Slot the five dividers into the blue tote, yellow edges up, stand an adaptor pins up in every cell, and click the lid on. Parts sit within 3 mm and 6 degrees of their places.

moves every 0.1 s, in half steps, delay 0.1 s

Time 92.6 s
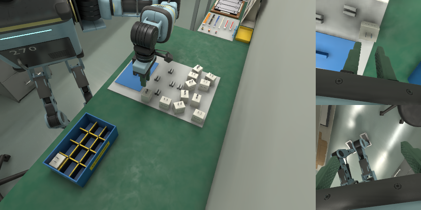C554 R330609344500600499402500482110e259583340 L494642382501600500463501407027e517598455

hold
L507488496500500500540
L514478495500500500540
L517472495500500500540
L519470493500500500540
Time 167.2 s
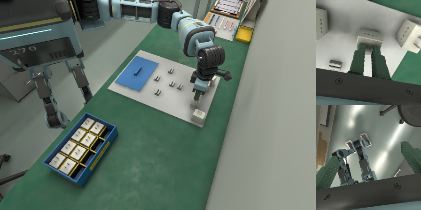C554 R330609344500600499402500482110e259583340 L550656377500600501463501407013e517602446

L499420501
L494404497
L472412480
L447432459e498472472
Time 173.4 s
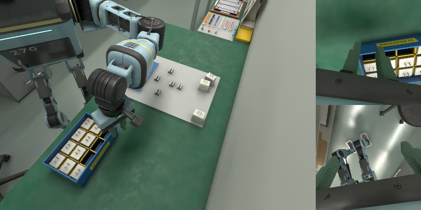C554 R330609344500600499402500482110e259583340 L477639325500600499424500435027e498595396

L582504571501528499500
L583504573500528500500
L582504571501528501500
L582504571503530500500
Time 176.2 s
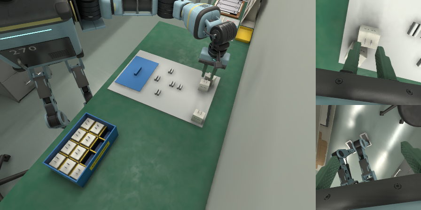C554 R330609344500600499402500482110e259583340 L563650400501600501406500535027e516600461

L500534500
L500518500
L500506500
hold
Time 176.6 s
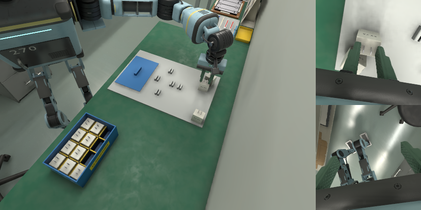C554 R330609344500600499402500482110e259583340 L563657400501600500406500535027e516601462

L500500500
L500500500500500500473
hold
hold
hold
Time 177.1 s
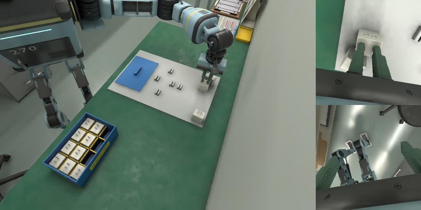C554 R330609344500600499402500482110e259583340 L563657400501600500406501535014e516601462

hold
hold
L500476500
L500450500e503484497
L500422500e503476494
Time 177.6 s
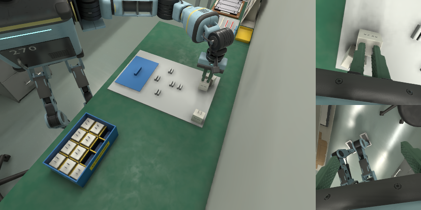C554 R330609344500600499402500482110e259583340 L563653400501600500406501535013e516601462

L494404497
L472412480501490501500
L449432458501480501500
L428460439500474500500
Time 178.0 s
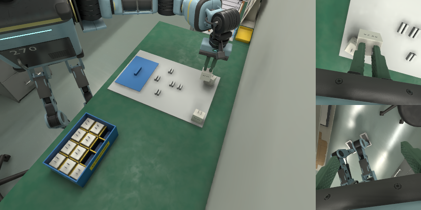C554 R330609344500600499402500482110e259583340 L559635397500600500405500530013e516596460

L418482432500470500500
L414498430500468500500
L414504430500466500500
L412504429499466501500e502494456
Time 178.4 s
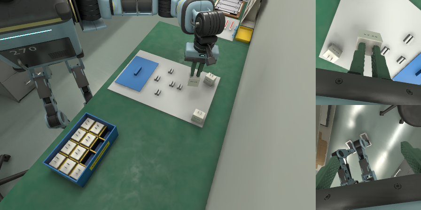C554 R330609344500600499402500482110e259583340 L541632383501600501400501508013e517596454

L412504429499468501500
L414504430499468501500
L414506430501466501500
L412504429501466501500
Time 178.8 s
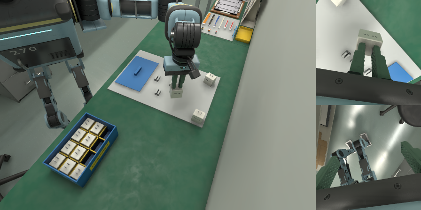C554 R330609344500600499402500482110e259583340 L522633367501600500401501483013e517595444

L412504429500468500500
L412504429497468500500e485494426
L414504430499468501500e480492427
L414502430500466500500
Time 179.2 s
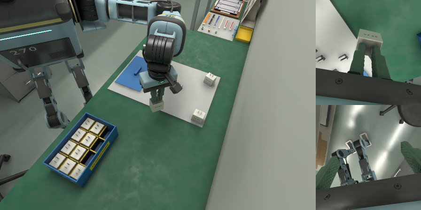C554 R330609344500600499402500482110e259583340 L503634352501600500408501460013e514595428

L414504430500466500500
L414506430500468500500
L414504430499468501500
L414504430499468501500
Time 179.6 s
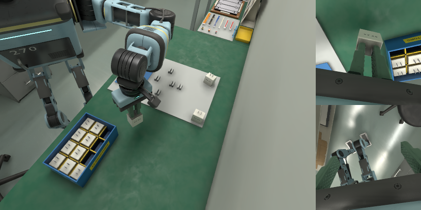C554 R330609344500600499402500482110e259583340 L484635336500600501421501438013e507594411

L412504429499468499500
L412504429499468499500
L414502430500468500500
L417504433500468500500
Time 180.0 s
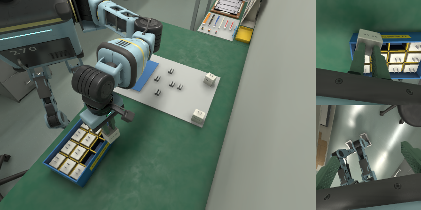C554 R330609344500600499402500482110e259583340 L465636321501600501439501421013e495594393

L424504438499470499500
L440502452497478500500
L460502467499484501500
L481502483
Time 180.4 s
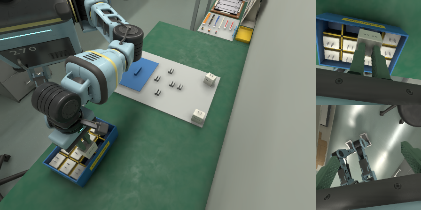C554 R330609344500600499402500482110e259583340 L450636309501600500455501411013e480593380

hold
hold
hold
hold
L500516500
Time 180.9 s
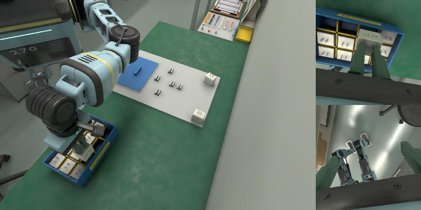C554 R330609344500600499402500482110e259583340 L449637308500600500457500410013e477593378

L499534501499500499500
L499546501
L500548500e506518503
L501550499
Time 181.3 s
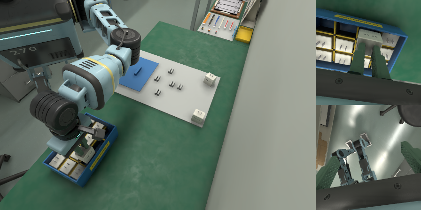C554 R330609344500600499402500482110e259583340 L448643308501600500457500410013e478596379

L500546500
L500542500
L500540500
L500530500
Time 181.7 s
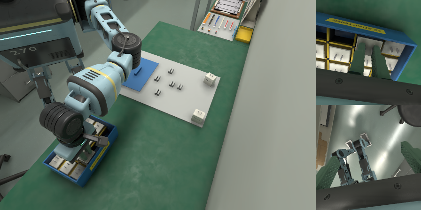C554 R330609344500600499402500482110e259583340 L449653308501600500457500410013e479601379

L500518500
L500506500
hold
hold
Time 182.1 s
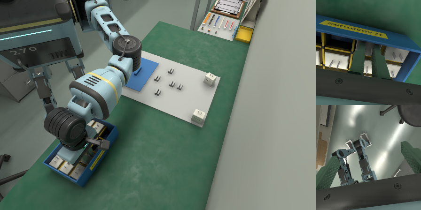C554 R330609344500600499402500482110e259583340 L449657308501600499457500410013e479603379

L500502500500500500510
L500502500500500500507
hold
hold
hold
